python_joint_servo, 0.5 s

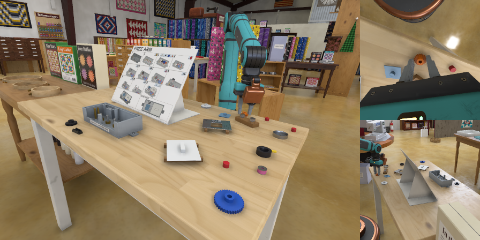R joints -31 -19 132 0 67 0, 379 188 19, 0 0 -100, -50 87 0, 32. Base. Camera 1200 398 277, -78 -52 -36, -56 82 4
arm.servo_j([-0.534, -0.339, 2.311, 0.002, 1.165, 0.009])
arm.gripper.move(0.032)
base.move(0.000, 0.000, 0.000)

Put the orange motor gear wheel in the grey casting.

arm.servo_j([-0.533, -0.337, 2.311, 0.003, 1.165, 0.008])
arm.gripper.move(0.000)
